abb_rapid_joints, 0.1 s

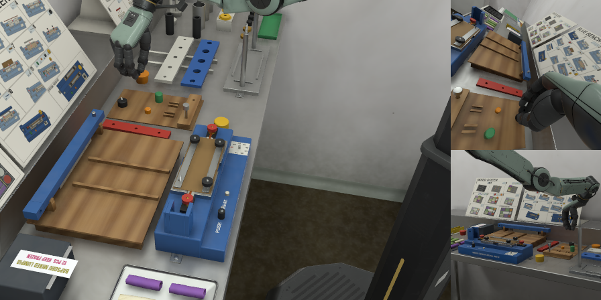R joints -18 52 37 37 -87 -88, 681 324 123, 0 0 -100, -25 97 0, 14, tips 20 38 149, 31 71 150, 8 71 150, -14 51 67. Torso joints 779. Base. Camera -379 912 855, 57 -50 -65, -63 -77 4
MoveAbsJ [-17.9,52.3,36.7,37.0,-87.5,-88.0], vmax, fine, tool0;
g_MoveTo 13.9;
Set_thumb [19.5,37.7,148.8];
Set_index [30.7,70.8,150.0];
Set_middle [7.6,70.6,149.6];
Set_ring [-13.8,51.1,67.5];
Set_torso [779.4];
Set_base [0.0,0.0,0.0];

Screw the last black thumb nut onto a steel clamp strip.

MoveAbsJ [-17.9,52.9,34.2,37.1,-86.0,-89.1], vmax, fine, tool0;
g_MoveTo 0.0;
Set_thumb [20.0,54.1,144.3];
Set_index [29.5,62.3,147.3];
Set_middle [7.4,63.0,146.1];
Set_ring [-13.8,52.0,67.5];
Set_torso [799.6];
Set_base [-0.1,0.0,0.0];
